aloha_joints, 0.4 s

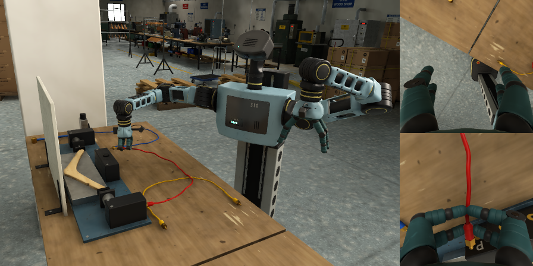R joints 107 109 -111 110 84 -89 -34, 313 -519 852, -2 1 -100, 80 59 -1, 0, tips 19 -6 108, 19 7 108, -19 16 107, -19 -9 108. L joints 150 63 -121 105 -60 107 -51, 395 307 1121, 0 0 -100, 0 -100 0, 112, tips 19 66 131, 19 -66 131, -19 -66 131, -19 66 131. Torso joints 630. Base. Camera 1346 497 1466, -81 -48 -34, -52 85 4
[2.623, 1.100, -2.111, 1.825, -1.039, 1.868, -0.890, 1.00, 0.019, 0.066, 0.131, 0.019, -0.066, 0.131, -0.019, -0.066, 0.131, -0.019, 0.066, 0.131, 1.869, 1.900, -1.937, 1.916, 1.465, -1.547, -0.600, 0.00, 0.019, -0.006, 0.108, 0.019, 0.007, 0.108, -0.019, 0.016, 0.107, -0.019, -0.009, 0.108, 0.630, 0.000, 0.000, 0.000]

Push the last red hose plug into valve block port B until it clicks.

[2.625, 1.099, -2.109, 1.823, -1.037, 1.872, -0.891, 1.00, 0.019, 0.065, 0.131, 0.019, -0.065, 0.131, -0.019, -0.065, 0.131, -0.019, 0.066, 0.131, 1.823, 1.769, -2.041, 1.962, 1.465, -1.412, -0.792, 0.00, 0.019, 0.010, 0.091, 0.019, -0.015, 0.082, -0.019, -0.008, 0.083, -0.019, 0.014, 0.082, 0.629, 0.000, 0.000, 0.000]
